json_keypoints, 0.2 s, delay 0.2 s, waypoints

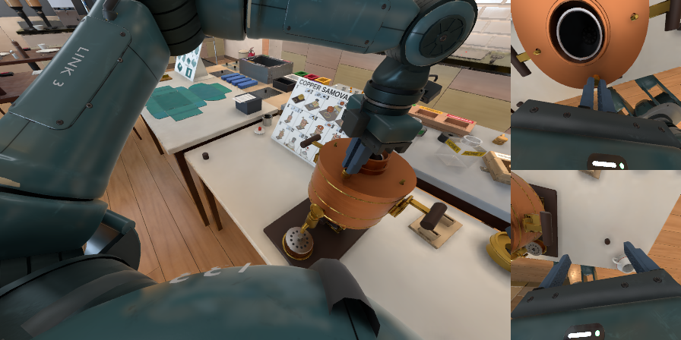R 330 -320 282, 0 1 -100, -13 -99 -1, 98. L 410 -56 271, 0 0 -100, -88 -47 0, 9. Base. Head 22 45. Camera 105 30 505, 66 26 -70, 37 -93 0
{"right": {"points": [330.0, -320.6, 402.1, 337.2, -261.6, 282.5, 322.3, -378.3, 281.8]}, "left": {"points": [409.8, -56.1, 391.4, 397.4, -62.7, 271.4, 422.7, -49.4, 271.5]}, "base": [0.0, 0.0, 0.000], "head": [0.381, 0.780]}

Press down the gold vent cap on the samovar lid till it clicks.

{"right": {"points": [330.2, -320.5, 402.5, 337.4, -261.5, 282.8, 322.5, -378.1, 282.1]}, "left": {"points": [409.6, -55.2, 387.5, 398.3, -62.2, 267.5, 421.9, -49.8, 267.5]}, "base": [0.0, 0.3, 0.000]}
